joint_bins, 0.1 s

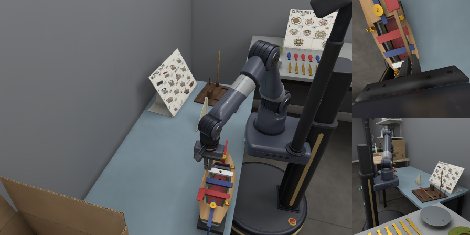R joints -59 38 76 0 66 151, 319 423 952, 0 0 -100, 100 -4 0, 7. Torso joints 478. Base. Camera 234 1110 1788, 23 -74 -64, -97 -26 -4

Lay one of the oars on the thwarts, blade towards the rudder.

127 133 127 128 123 128 1 128 128 128 128
